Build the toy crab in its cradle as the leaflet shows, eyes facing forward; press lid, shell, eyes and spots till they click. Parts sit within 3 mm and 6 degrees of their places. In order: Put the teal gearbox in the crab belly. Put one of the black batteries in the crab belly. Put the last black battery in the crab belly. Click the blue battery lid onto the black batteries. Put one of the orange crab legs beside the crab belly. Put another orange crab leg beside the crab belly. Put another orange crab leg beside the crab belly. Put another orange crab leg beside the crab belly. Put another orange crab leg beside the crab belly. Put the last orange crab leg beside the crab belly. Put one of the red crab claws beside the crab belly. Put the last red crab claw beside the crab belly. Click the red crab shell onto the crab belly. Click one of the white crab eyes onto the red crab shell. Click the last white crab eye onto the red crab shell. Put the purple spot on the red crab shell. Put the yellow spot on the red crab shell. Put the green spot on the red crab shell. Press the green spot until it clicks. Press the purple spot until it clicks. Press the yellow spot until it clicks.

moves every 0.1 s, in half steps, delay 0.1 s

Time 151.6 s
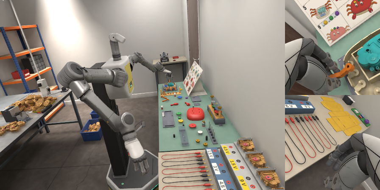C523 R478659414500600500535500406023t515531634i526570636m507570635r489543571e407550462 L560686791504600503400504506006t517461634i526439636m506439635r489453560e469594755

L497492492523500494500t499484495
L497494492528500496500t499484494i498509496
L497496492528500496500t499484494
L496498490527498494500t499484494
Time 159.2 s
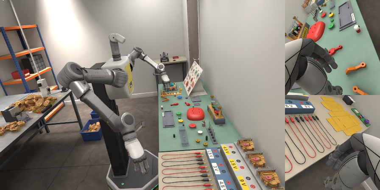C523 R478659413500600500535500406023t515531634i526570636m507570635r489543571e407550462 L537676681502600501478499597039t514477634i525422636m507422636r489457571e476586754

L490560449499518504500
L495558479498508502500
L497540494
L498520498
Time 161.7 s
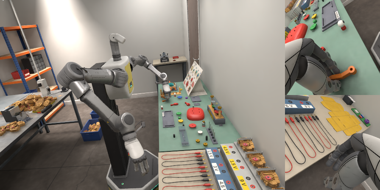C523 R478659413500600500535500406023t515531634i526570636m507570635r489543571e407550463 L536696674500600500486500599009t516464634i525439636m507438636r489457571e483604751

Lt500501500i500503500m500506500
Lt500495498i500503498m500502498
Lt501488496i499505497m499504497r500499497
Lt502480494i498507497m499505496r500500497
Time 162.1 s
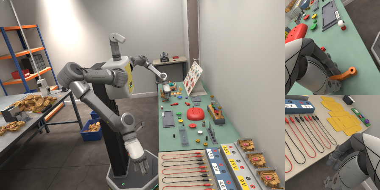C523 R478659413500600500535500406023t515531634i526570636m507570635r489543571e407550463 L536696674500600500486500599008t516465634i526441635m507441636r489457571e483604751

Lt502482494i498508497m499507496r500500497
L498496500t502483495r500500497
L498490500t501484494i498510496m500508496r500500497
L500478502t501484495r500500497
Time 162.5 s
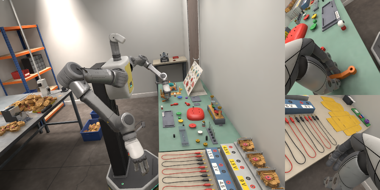C523 R478659413500600500535500406023t515531634i526570636m507570635r489543571e407550463 L536696674500600500486500599006t516462634i526441636m506440635r489456566e483604751

L506452511500496500500t501484495r500499497
L515426528500490498500t501484495i498509497r500499497
L531406556499476496500t501484495m499507497r500499497
L548402586499464496500t501483495
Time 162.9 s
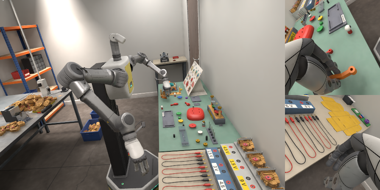C523 R478659413500600500535500406023t515531634i526570636m507570635r489543571e407550463 L538685678501600500481500598006t516463634i526441636m507441635r489455563e481597752

L560410608499454496500t501484495r500499498
L564428622501448496500t501484494
L563454632501444494500t501484494r500499499
L558476637503442493500t501484494
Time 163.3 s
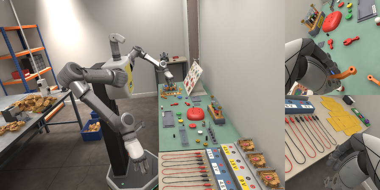C523 R478659413500600500535500406023t515531634i526570636m507570635r489543571e407550463 L551668699503600501450501587006t516462634i526441636m507440635r489454561e473579754

L549490642503440493500t501484494
L539496642503440493500t501484494
L525500644505440493500t501484495
L511502644507440495500t501484495
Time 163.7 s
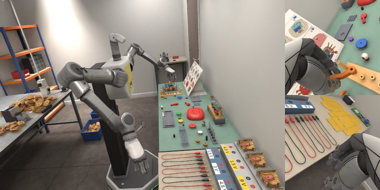C523 R478659413500600500535500406023t515531634i526570636m507570635r489543571e407550463 L560666728506600504420503560006t516462634i526441636m507440635r489454560e468571754

L499500646507440495500t501484495
L488500644508442497500t501484494
L480504631508448497500t501484494
L475508613508454497500t501484494
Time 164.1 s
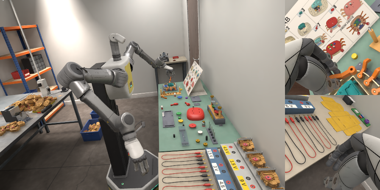C523 R478659413500600500535500406023t515531634i526570636m507570635r489543571e407550463 L560666757505599509403503523006t516462634i526441636m507440635r489454560e465566753

L470516608506456499500t501484495
L467534614506454499500t501484495i498510496
L466556617508452499500t501484495
L470574594506462499500t501484494
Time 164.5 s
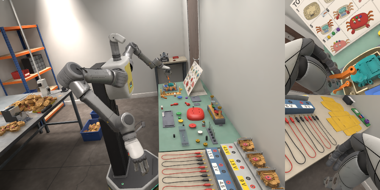C523 R478659413500600500535500406023t515531634i526570636m507570635r489543571e407550462 L554672782502599514401504488006t516463634i526441636m507440635r489454560e461571755

L479574560504476499500t501484494
L488556528504488499500t501484495
L493532509t501484495
Lt500484495
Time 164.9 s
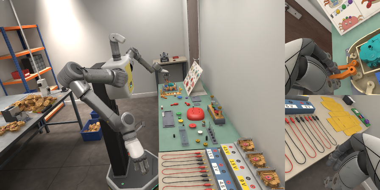C523 R478659414500600500535500406023t515531634i526570636m507570635r489543571e407550462 L551684790501599516403504477006t516463634i526441636m507440635r489454560e460582756

L498502498t501484495
Lt501483495
Lt500483495
Lt500484494
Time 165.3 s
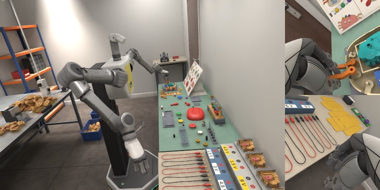C523 R478659413500600500535500406023t515531634i526570636m507570635r489543571e407550462 L551684790501599516403504477006t516463634i526441636m507440635r489454560e460583756

L498500500496498501500t500484494
L496502503494498503500t500484494
L498506502t500484495
L498508500t500484495
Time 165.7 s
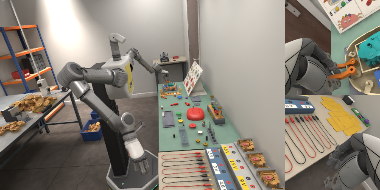C523 R478659414500600500535500406023t515531634i526570636m507570635r489543571e407550462 L551685791499599514403503476006t516463634i526441636m507440635r489454560e462582756

L496508499t500484495
L496504499500498498500t500483495
L498502502496498499500t500483495
L499504504492500499500t500483494
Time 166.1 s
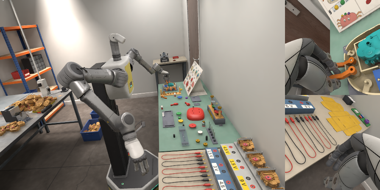C523 R478659414500600500535500406023t515531634i526570636m507570635r489543571e407550462 L551687790500599513403503475006t516463634i526441636m507440635r489454560e462583756

L499506506489500498500t500484494
L495510505487500496500t500484494
L497512505487500496500t500484494
L497510505489500498500t500484494
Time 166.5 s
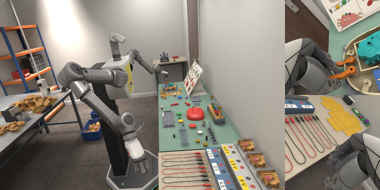C523 R478659413500600500535500406023t515531634i526570636m507570635r489543571e407550462 L551689791502600504403502475006t516463634i526441636m507440635r489454560e463586756

L498508502491500497500t500484494
L498506502491500497500t500484494
Lt500484495
L498500500t500484495
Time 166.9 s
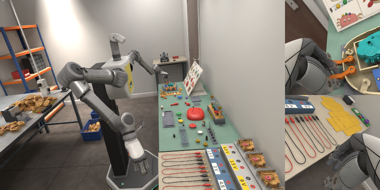C523 R478659413500600500535500406023t515531634i526570636m507570635r489543571e407550462 L551691791503600498403502475006t516463634i526441635m507440635r489454560e464588756

Lt500484495
Lt500483495
Lt500488497i498506498m500505498
L498500500t500497499i499502499m500501499
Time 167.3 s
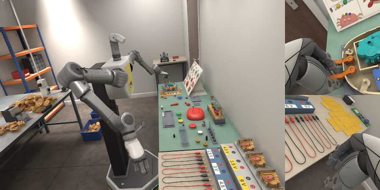C523 R478659413500600500535500406023t515531634i526570636m507570635r489543571e407550462 L551691791503600498403502475006t516463634i526441636m507440635r489454560e464588756

Lt500501500i500499500m500499500
hold
L498496500t500501500i500499500m500499500
L498494500
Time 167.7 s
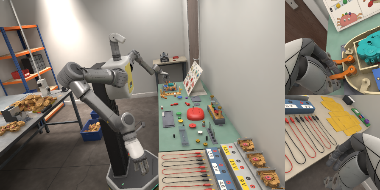C523 R478659414500600500535500406023t515531634i526570636m507570635r489543571e407550462 L551691791503600498403502475009t516465634i526439636m507439636r489454560e464588756

L498490498t500503500i500497500m500497500
L498480498t499506500i500491500m500491500r500501504
L500466498t499509500i500488500m500488500r500502506
L505448493t498511500i500487500m500488500r500503507
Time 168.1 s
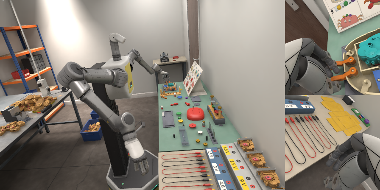C523 R478659414500600500535500406023t515531634i526570636m507570635r489543571e407550462 L551687791503600499403503475023t515470634i526431636m507430636r489455564e464584756

L510438484500498502500i500491500m500491500r500501506
L515446479502496502500t499504500r500500505
L517460479t500501500
L517472477500496500500t500499500
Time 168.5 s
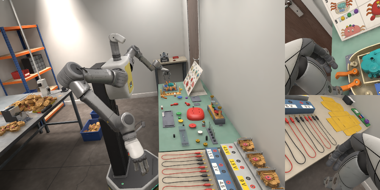C523 R478659413500600500535500406023t515531634i526570636m507570635r489543571e407550462 L554677788502600500404502473040t514478634i526422636m507422636r489456571e465574755

L517472479
L515474479500496500500
L517472479
L517470479502496500500
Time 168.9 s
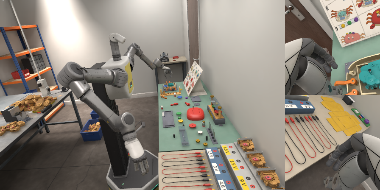C523 R478659414500600500535500406023t515531634i526570636m507570635r489543571e407550462 L557672784502600500404502471039t514477634i526422636m507422636r489456571e467570754

L517470477
L530454461502492502500
L550432431503488504500
L558416404503484506500
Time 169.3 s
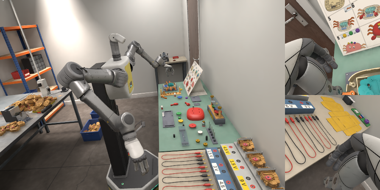C523 R478659414500600500535500406023t515531634i526570636m507570635r489543571e407550462 L564665778503600501406503466039t514477634i526422636m507421636r489456571e469565753

L562402393507482505500
L555400388507482505500
L541414386505482503500
L521444389505480503500
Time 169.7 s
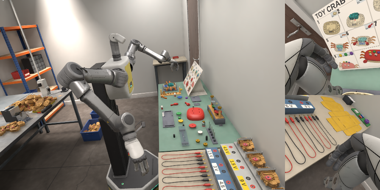C523 R478659413500600500535500406023t515531634i526570636m507570635r489543571e407550463 L576644754499600505412502453039t514477634i526422636m507421636r489456571e471561751

L499494393505480503500e542512495
L477542394505480505500e546522497
L455578396505480505500e550532496
L433600399505480505500
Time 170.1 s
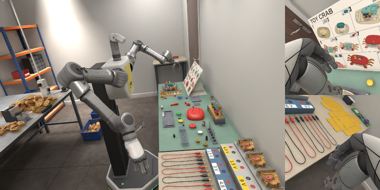C523 R478659413500600500535500406023t515531634i526570636m507570635r489543571e407550463 L572649732495599509419501441039t514477634i526422636m507421636r489456571e480565750

L411608401503480506500
L391610402503480506500
L375610402503480506500
L377600412503482506500
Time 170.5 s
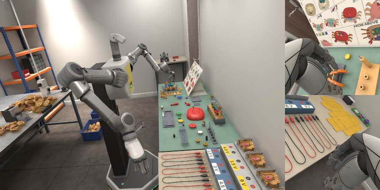C523 R478659413500600500535500406023t515531634i526570636m507570635r489543571e407550463 L552671712491599511429501430039t514477634i526422636m507421636r489456571e490578750

L412568441501488504500
L448536468501494504500
L465524481501496504500
L469522483501496504500
